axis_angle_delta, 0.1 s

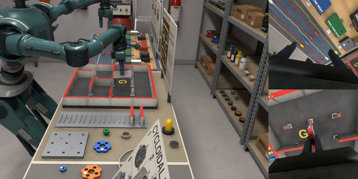R 507 -75 940, 9 0 -100, 0 -100 0, 11. L 386 438 1037, 0 0 -100, 57 -82 0, 110. Base. Camera 532 -1289 1448, 3 89 -45, 100 -2 3

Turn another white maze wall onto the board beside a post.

right position: 0.0 0.0 -0.6; gripper: 0.0
left position: 0.0 0.0 0.0
